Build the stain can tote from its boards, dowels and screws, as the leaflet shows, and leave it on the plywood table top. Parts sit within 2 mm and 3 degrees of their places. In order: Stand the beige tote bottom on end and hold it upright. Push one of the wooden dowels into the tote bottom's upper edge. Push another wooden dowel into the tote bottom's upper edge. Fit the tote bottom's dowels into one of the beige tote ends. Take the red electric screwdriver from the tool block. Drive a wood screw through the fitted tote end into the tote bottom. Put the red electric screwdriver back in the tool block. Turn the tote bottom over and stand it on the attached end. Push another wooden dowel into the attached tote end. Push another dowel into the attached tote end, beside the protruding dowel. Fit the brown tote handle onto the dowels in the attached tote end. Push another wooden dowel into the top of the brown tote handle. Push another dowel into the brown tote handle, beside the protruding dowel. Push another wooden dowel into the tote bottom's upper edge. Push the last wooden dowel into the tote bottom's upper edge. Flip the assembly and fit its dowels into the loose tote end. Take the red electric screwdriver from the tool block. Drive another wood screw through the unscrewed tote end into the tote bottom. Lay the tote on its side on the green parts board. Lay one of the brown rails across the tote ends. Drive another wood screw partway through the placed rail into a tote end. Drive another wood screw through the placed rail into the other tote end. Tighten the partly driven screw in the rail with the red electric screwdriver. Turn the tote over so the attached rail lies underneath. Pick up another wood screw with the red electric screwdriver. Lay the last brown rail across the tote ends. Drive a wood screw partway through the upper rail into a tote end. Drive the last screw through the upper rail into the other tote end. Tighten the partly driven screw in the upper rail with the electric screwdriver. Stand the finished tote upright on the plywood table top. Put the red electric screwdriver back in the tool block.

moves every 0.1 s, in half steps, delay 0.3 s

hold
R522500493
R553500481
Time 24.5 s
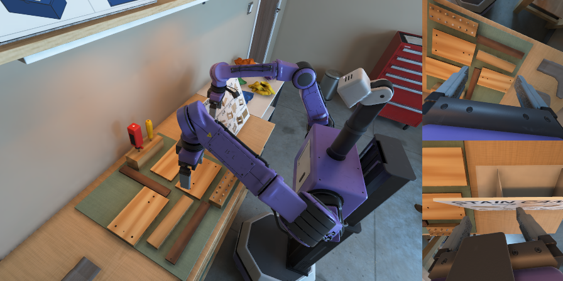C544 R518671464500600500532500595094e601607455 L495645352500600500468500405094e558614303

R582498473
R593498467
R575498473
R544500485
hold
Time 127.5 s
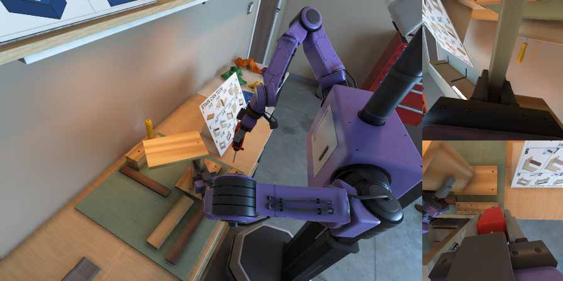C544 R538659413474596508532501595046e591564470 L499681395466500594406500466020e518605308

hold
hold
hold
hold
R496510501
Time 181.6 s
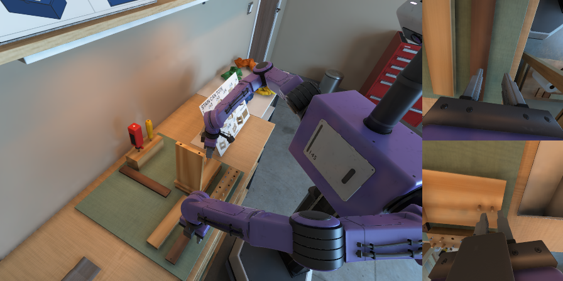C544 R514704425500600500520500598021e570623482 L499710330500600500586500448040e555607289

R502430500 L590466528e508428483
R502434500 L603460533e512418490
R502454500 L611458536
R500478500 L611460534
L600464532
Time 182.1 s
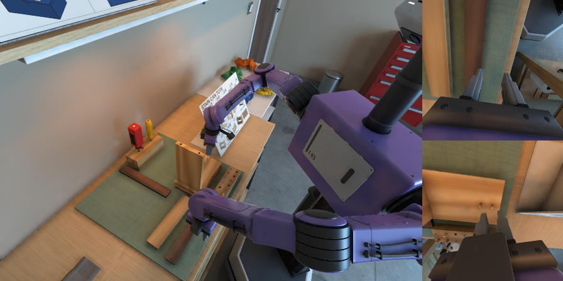C544 R513697425500600500520500598021e573624482 L507707333499600500586501448040e556601287

L585470525
L554480516
L529490508
hold
hold
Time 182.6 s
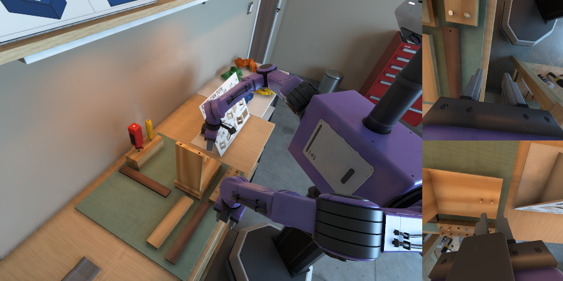C544 R513691425500600500520500598021e574625482 L529699340499600500586501448040e559586287

hold
B500500499
B500500492
B500500479
L500500502 B500500462
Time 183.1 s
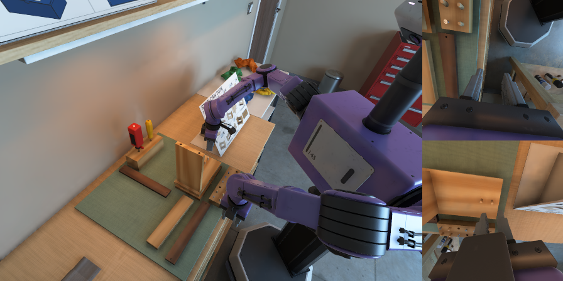C544 R513691425500600500520500598021e574625482 L532698341500600500586500448040e559584287

R502500502 B500500448
R503500505 B500500436
B500500429
B500500424
L500500500 B500500423
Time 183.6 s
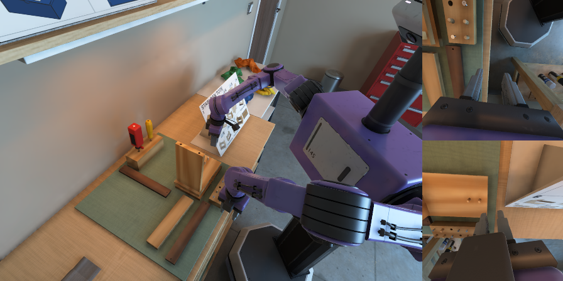C544 R520691435500600500529500596021e585625486 L531698350500600500580500441040e553584293

L500500500 B500500425
B500500432
R500500500 B500500442
B500500455
R498500498 B500500469
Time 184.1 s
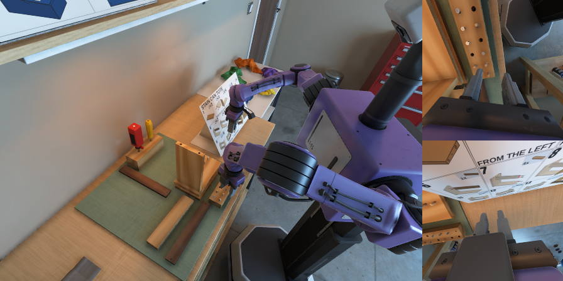C544 R544691460500600500553500585021e621625492 L531698375500600500562500422040e538584315

L499500496 B500500485
R497500497
hold
hold
hold
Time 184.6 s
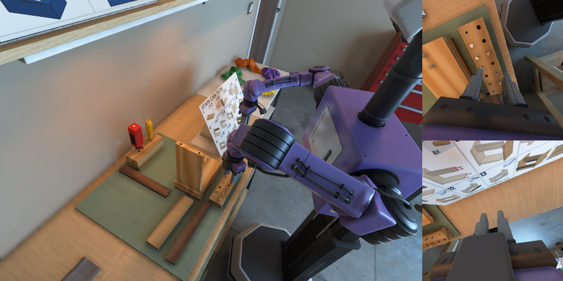C544 R559691471500600500565500576021e640625491 L535698388500600500550500413040e532584328

hold
L493488466500494500537
L480478430500490500500
L463472396500484500500
L452474383500484500500
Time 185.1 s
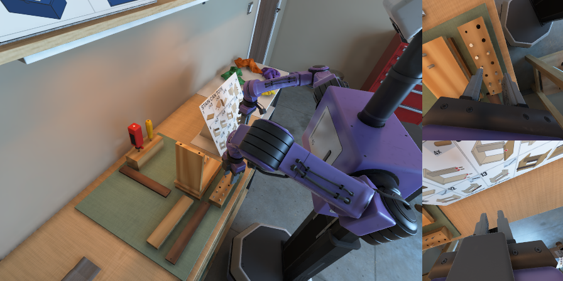C544 R559691471500600500565500576021e639625492 L535698388500600500550500413040e532584327

L438480380500482500500e498468397
L427486386500480500500e501478402
L412496395498478500500e500494414
L400502407498476500500e498508424
L386508420498476500500e493524439
